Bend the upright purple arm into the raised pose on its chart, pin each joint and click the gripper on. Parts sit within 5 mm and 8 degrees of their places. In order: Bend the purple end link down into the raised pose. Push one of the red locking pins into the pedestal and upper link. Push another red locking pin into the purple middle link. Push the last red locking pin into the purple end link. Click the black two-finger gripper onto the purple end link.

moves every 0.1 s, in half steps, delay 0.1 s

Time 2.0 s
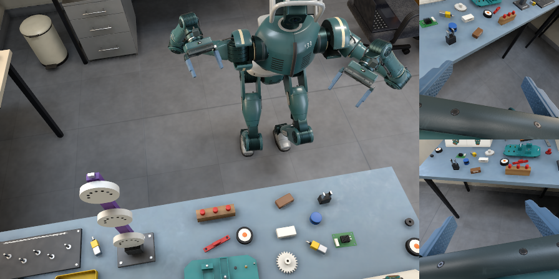C558 R486754487533553422411490455110e448787568 L615762455441555442426492567110e691790504

hold
R500496500 L500496500
R500488500e500488500 L500488500e500488500
R500476500e500476502 L500476500e500476500
R500466500e500466500 L500466500e500466500
R500456500e498458496 L500456500e498458498
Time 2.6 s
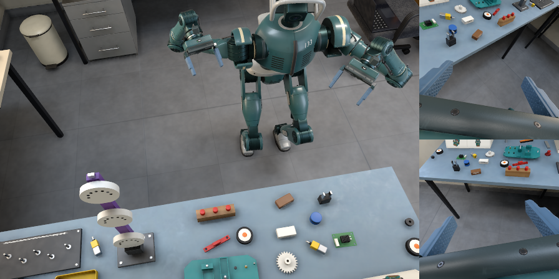C558 R486749487533553422411490455110e448782568 L615757455441555442426492567110e691786504

R500448500e496450494 L500448500e498450496
R500452500e498454496 L500454500e500454498
R500460500e500460500 L500460500e500460500
R500462500e500460500 L500460500e500460500
R500462500e500464500 L500462500e500462500
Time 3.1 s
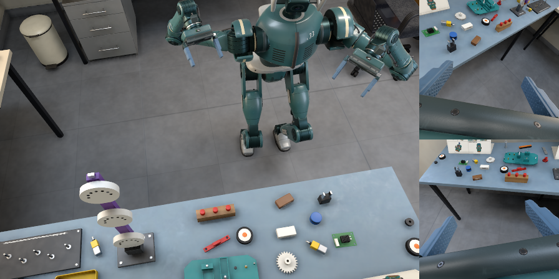C558 R486737487533553422411490455110e448770567 L615744455441555442427492567110e691773503

R500460500e500460500 L500462500e500462500
R500462500e500462502 L500462500e500462500
R500468500e502466502 L500466500e500466502
R500462500e500462500 L500462500e500462500
R500462500e500462500 L500462500e500462500
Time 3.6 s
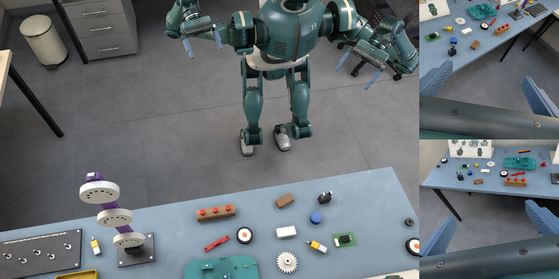C558 R486727487533553422411490455110e448760567 L615734455441555442427492567110e691763503

R500462500e500462498 L500462500e500462500
R500460500e500460500 L500460500e500460500
R500462500e500460502 L500462500e500462500
R500466500e500466502 L500466500e500466502
R500464500e500464500 L500464500e500462502
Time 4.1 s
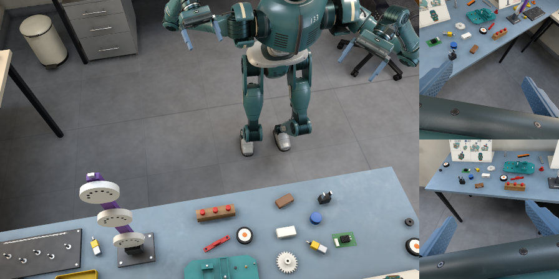C558 R486716487533553422411490455110e448750567 L615724455441555442426492567110e691753503

R500464500e502464502 L500464500e500462502
R500470500e506468510 L500472500e502468506
R500482500e504480508 L500482500e502480506
hold
hold
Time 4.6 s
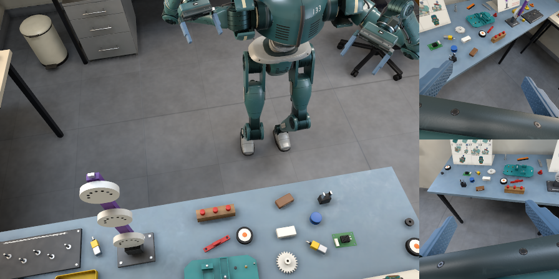C558 R486710487533553422411490455110e449743568 L615718455441555442426492567110e691746504

hold
hold
hold
B501498500
B503495500
B505491500
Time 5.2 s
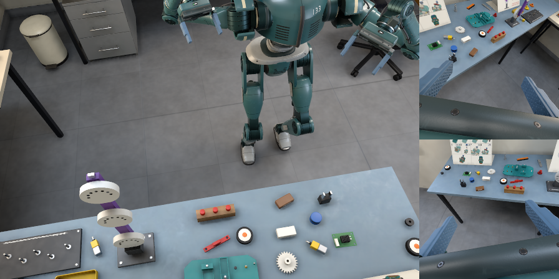C558 R485710487533553422411489455110e448743567 L615718455441555442426492567110e690746503

B507487500
B510483500
B512479500
B514476500
B515473500
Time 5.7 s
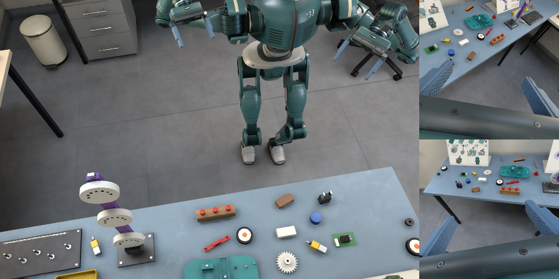C558 R476710480533553422411490455110e439743560 L605718448441555442426492567110e681746497

B517470500
B519468501
B520466501
B520464500
B521463500
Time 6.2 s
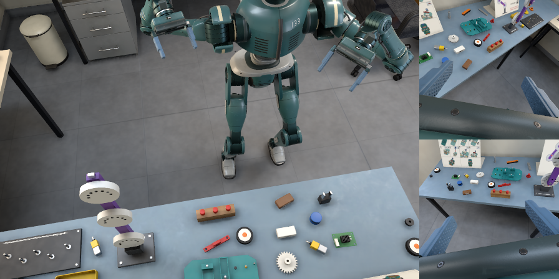C558 R460710467534553422411490455110e422743548 L589718436441555442426492567110e665746484

B522462500
B522462500
B521462500
B521462500
B521463500
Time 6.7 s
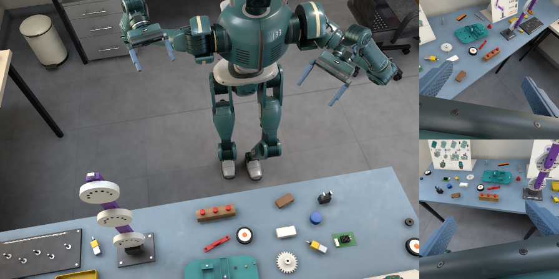C558 R441710453534553422411490455110e403743534 L570718421441555442426492567110e646746470

B520465500
B519467501
B518469501
B516472500
B515474500
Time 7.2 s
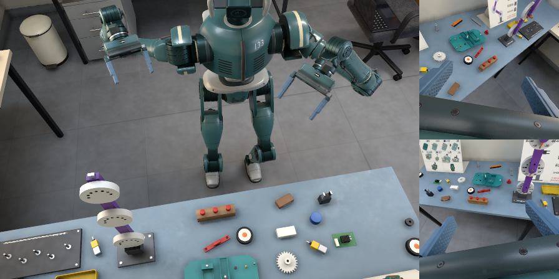C558 R425710440534553422411490455110e387743521 L554718409441555442426492567110e630746458

B513478500
B511481500
B508485500
B506489500
B504493500
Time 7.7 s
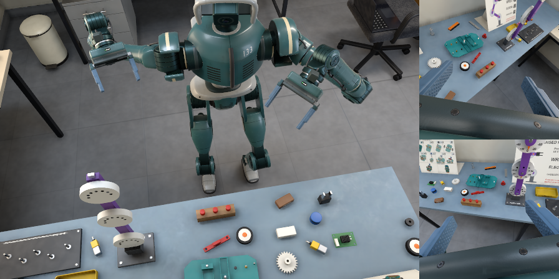C558 R416710434534553422411490455110e378743514 L545718402441555441426492567110e621746451

hold
hold
hold
R493492472504498498465
R484486441508498496500
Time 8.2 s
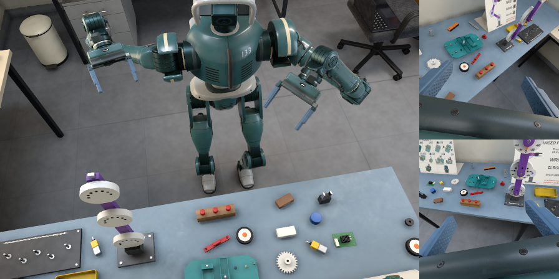C558 R415709431534553423412491454108e377742512 L545717402441555441426492567110e620746451

R481482415510500496500
R482480399510506496500
R488482388510510496500
R494484386508514498500
R498484384508518500500
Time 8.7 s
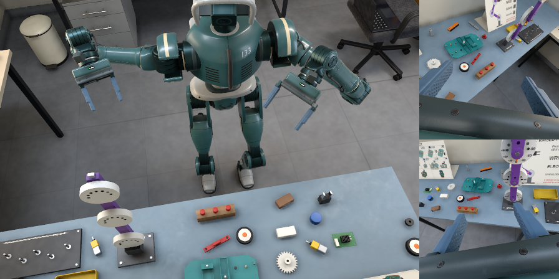C558 R411705404532559426409498459075e371729489 L545718402441555441426492567110e620746451

R500482384508522500500
R502482386510524500500
R502480392512526502500e537480363
R503480410512526504500
R502480434510522506500
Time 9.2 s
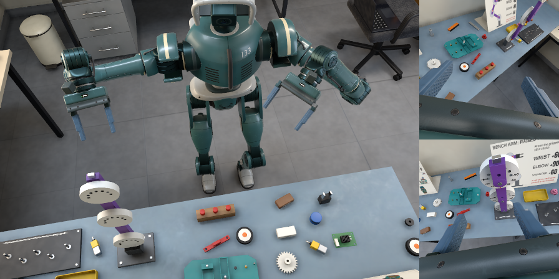C558 R411701375517568429402501478075e377723453 L545718402441555441426492567110e620746451

R501490466
R500494490500506502500
hold
R500498502500500500500
R500500500
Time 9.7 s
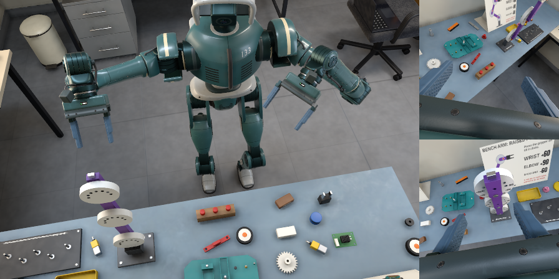C558 R412699371511570430401500484075e380721447 L545718402441555441426492567110e620746451

hold
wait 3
R498500500
hold
hold
hold
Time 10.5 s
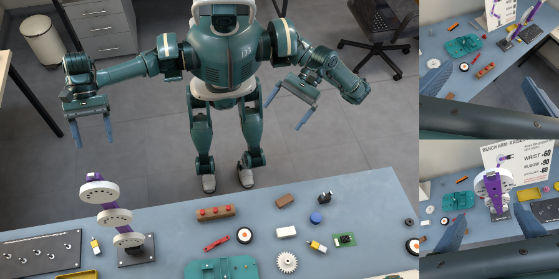C558 R411699371511570430401500484075e380721447 L545718402441555441426492567110e620746451

R499512478500500500495
R496526456500500500487
R496534442
R496532440498502500490
R500528442
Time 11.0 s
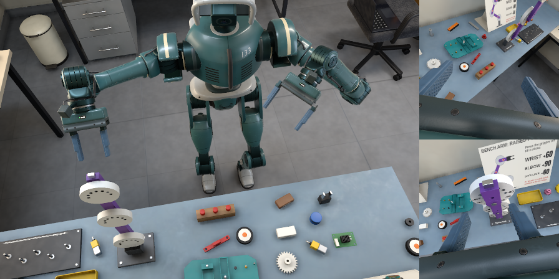C558 R410706360511570430401500484055e382723444 L545718402441555441426492567110e620746451

R502526446500500500492
R502520458500500500500
R501514470
R501506484
hold
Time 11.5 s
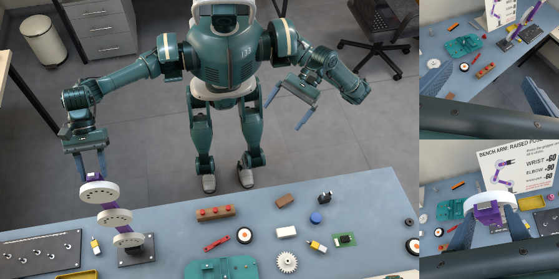C558 R411711350511570430401500485047e385724439 L545718402441555441426492567110e620746451

R500500500
R500500500500500500460
R500500500500500500460
R500500500500500500460
R500500502500500500464
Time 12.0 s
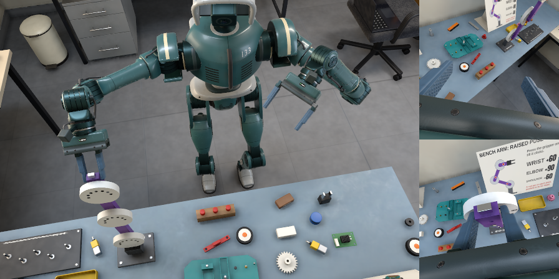C558 R411711349511570430401500485034e385724439 L545718402441555441426492567110e620746451

hold
hold
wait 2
R484500499500500490500
R470500495501500482500
R454502494503500474500
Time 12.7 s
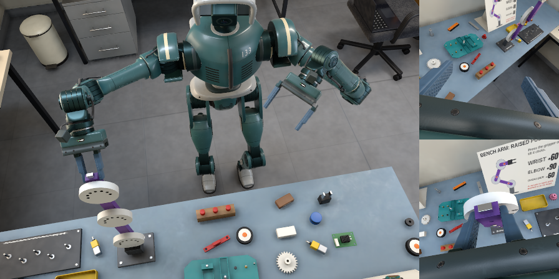C558 R409711349516570430401507485034e385724440 L545718402441555441426492567110e620746451

R446506492505500470500
R440510492505500468500
R438514490505502466500
R438518490505502466500
R440520490505502466500
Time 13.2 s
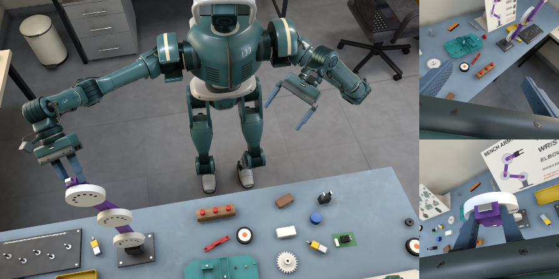C558 R395714347539565434409539485034e384726441 L545718402441555441426492567110e620746451

R444524492505502468500
R448526492505504468500
R450530492505504466500
R452532492505504466500
R458536492507502466500
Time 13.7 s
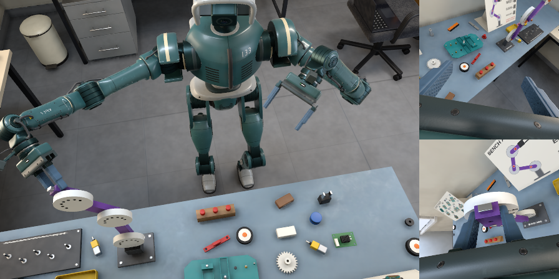C558 R382721345558551437427568488034e386726437 L545718402441555441426492567110e620746451

R462536491507502466500
R474532493505502472500
R490520498503502482500e529460477
R498512500e516480489
hold
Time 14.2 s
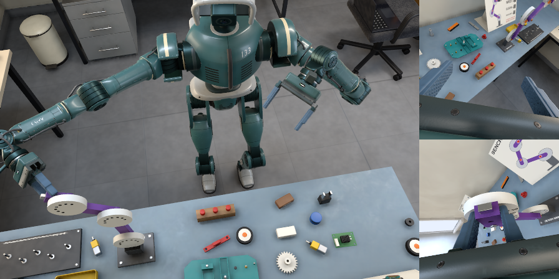C558 R377727345568539438444582491034e394717430 L545718402441555441426492567110e620746451

hold
R502510500502500500500e496508500
R506522500504498494500e484542511
R514538501506498488500e472566513
R528552503507496480500
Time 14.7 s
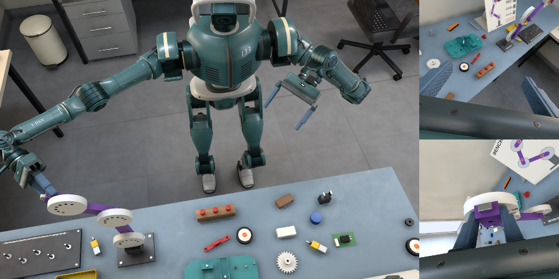C558 R377728344569534436449586491034e390723432 L544717402441555441426492567110e620746451

R544558506511494474500
R560550508511492474500
R576546511509492472500
R587544513509492474500
R591540515509490476500
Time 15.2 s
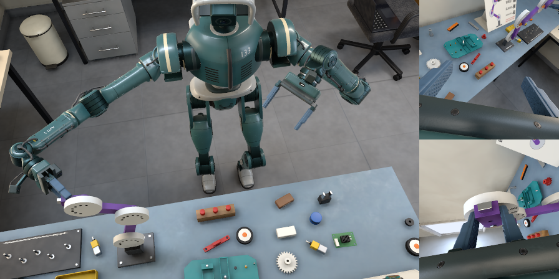C558 R388738346576517437475597496034e382744445 L544717402441555442426492567110e620746451

R591538515507490480500
R589538515507490484500
R587540513505492486500
R585540513506492488500
R577540513504494492500
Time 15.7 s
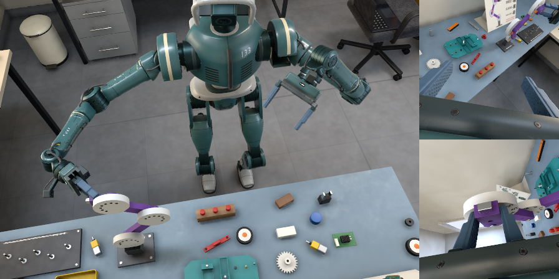C558 R407744349579504439493600499034e379752455 L545717402441555441426492567110e620746451

R568536511504494496500
R556534508504494498500
R544530506502494500500
R528524505
R518516503502496502500
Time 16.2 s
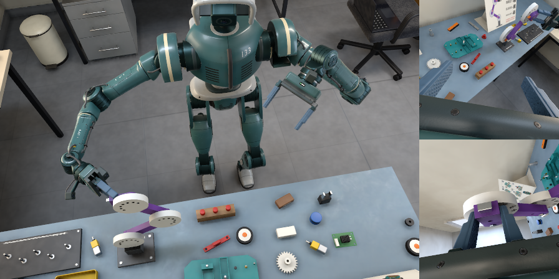C558 R417748351580501439498600499034e379755458 L545717402441555441426492567110e620746451

R512514502
hold
R510512502
R512504502502496500500
R512496502502498496500
R514488501502498494500
